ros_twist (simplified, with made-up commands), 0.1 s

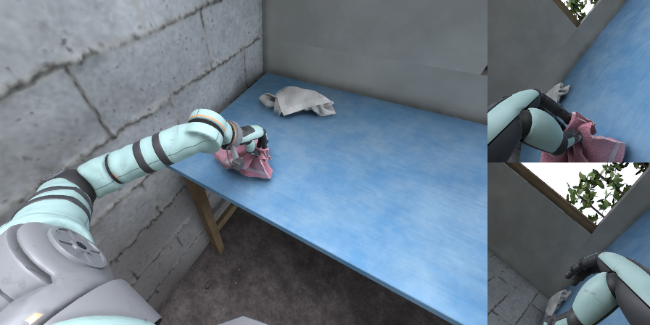R 433 -228 999, 17 97 17, 99 -17 0, 56, tips 13 5 104, 18 74 105, 3 73 105. L 500 288 921, 23 -5 -97, -95 20 -24, 2, tips 13 -34 103, 17 -50 106, 0 -47 105. Base. Head 34 41. Camera 129 47 1363, 53 42 -74, 56 -83 -7

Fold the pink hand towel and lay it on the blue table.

right_twist: {linear: {x: 0.000, y: 0.000, z: 0.000}, angular: {x: 0.00, y: 0.00, z: 0.00}}
right_gripper: {position: 0.057}
right_thumb: {thumb_x: 0.000, thumb_y: 0.000, thumb_z: 0.000}
right_index: {index_x: 0.000, index_y: 0.000, index_z: 0.000}
right_middle: {middle_x: 0.000, middle_y: 0.000, middle_z: 0.000}
left_twist: {linear: {x: -0.003, y: -0.002, z: 0.010}, angular: {x: 0.00, y: 0.00, z: 0.00}}
left_gripper: {position: 0.000}
left_thumb: {thumb_x: 0.000, thumb_y: 0.000, thumb_z: 0.000}
left_index: {index_x: 0.000, index_y: 0.000, index_z: 0.000}
left_middle: {middle_x: 0.000, middle_y: 0.000, middle_z: 0.000}
cmd_vel: {linear: {x: 0.000, y: 0.000}, angular: {z: 0.00}}
head: {pan: 0.00, tilt: 0.00}
